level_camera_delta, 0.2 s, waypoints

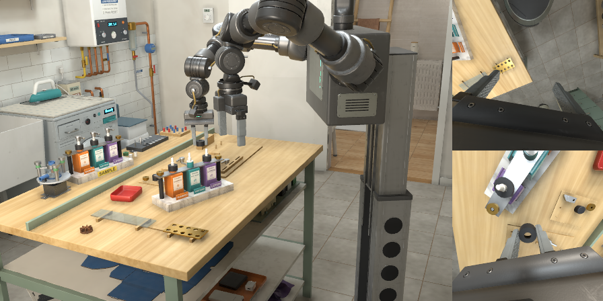R -116 541 1824, 0 100 0, -100 0 -3, 33. L 3 374 1307, 0 100 0, 41 0 -91, 110. Base. Camera 709, -1 30 95, 100 3 0

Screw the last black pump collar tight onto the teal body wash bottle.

R484478436500462500467 L500500500 B500500500
